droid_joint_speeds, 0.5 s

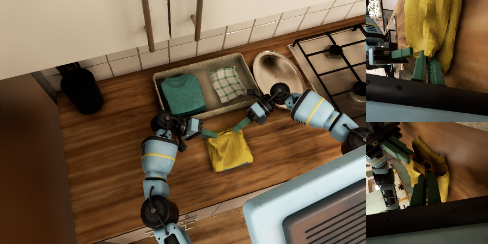R joints 119 18 -105 50 -14 72 172, 616 -19 944, -25 86 -44, 18 -41 -90, 4. L joints 106 20 -72 43 -44 90 -2, 616 77 945, -32 -84 -43, 20 39 -90, 5. Torso joints 376. Base. Camera 261 309 1944, 40 -13 -91, -29 -96 1

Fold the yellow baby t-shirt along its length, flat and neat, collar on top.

[0.01, 0.00, 0.01, 0.01, 0.01, 0.00, 0.02, 0.83, 0.01, 0.02, 0.00, 0.05, 0.00, -0.02, 0.03, 0.86, 0.000, 0.000, 0.000, 0.000]
